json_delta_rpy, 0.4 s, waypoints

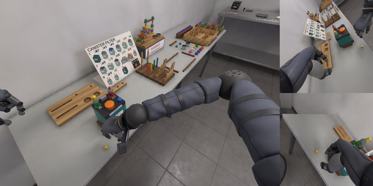R 370 82 102, 0 0 -100, 34 94 0, 17, tips 15 24 124, 15 70 125, 7 43 74, -10 40 66, -22 39 60. L 384 370 293, 0 -1 -100, -85 52 -1, 13, tips 15 -28 124, 15 -67 126, 7 -44 74, -10 -40 66, -22 -39 60. Base. Head -6 46. Camera 130 -8 622, 69 -7 -72, -10 -99 0

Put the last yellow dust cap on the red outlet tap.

{"right": {"position": {"x": -2.1, "y": 51.8, "z": -45.3}, "rotation": {"roll": 0.3, "pitch": 0.1, "yaw": 4.4}, "thumb": {"thumb_x": 0.2, "thumb_y": 0.7, "thumb_z": 0.0}, "index": {"index_x": -0.2, "index_y": 0.0, "index_z": 0.0}, "middle": {"middle_x": -0.1, "middle_y": 0.0, "middle_z": -0.8}, "little": {"little_x": 0.2, "little_y": -0.1, "little_z": 0.0}}, "left": {"position": {"x": 0.1, "y": -0.2, "z": -0.3}, "thumb": {"thumb_x": -0.6, "thumb_y": 0.6, "thumb_z": 0.2}, "index": {"index_x": -0.1, "index_y": 0.2, "index_z": -0.1}, "middle": {"middle_x": -0.1, "middle_y": -0.2, "middle_z": -0.4}, "ring": {"ring_x": 0.0, "ring_y": 0.6, "ring_z": -0.6}, "little": {"little_x": 0.4, "little_y": -0.1, "little_z": -0.6}}, "head": {"pan": -0.2, "tilt": 0.0}}
